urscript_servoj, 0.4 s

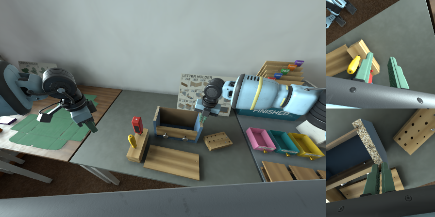R joints 103 43 -104 94 89 -76 78, 496 -240 955, 0 0 -100, -44 -90 0, 6. L joints 127 56 -116 116 -81 79 2, 411 277 1048, 0 0 -100, 82 58 0, 30. Torso joints 496. Base. Head -3 45. Camera 123 -4 1423, 71 -4 -70, -5 -100 0
servoj([1.8062, 0.7442, -1.8129, 1.6470, 1.5603, -1.3343, 1.3535]) # right
rq_move(241) # right
servoj([2.2097, 0.9716, -2.0273, 2.0248, -1.4075, 1.3799, 0.0294]) # left
rq_move(184) # left
set_torso([0.496])
set_base([0.000, 0.000, 0.0000])
set_head([-0.0519, 0.7782])

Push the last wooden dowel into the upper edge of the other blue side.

servoj([1.8038, 0.7343, -1.8380, 1.6319, 1.5616, -1.3082, 1.3484]) # right
rq_move(255) # right
servoj([2.2070, 0.9685, -2.0277, 2.0197, -1.4067, 1.3789, 0.0270]) # left
set_base([0.000, 0.000, 0.0001])
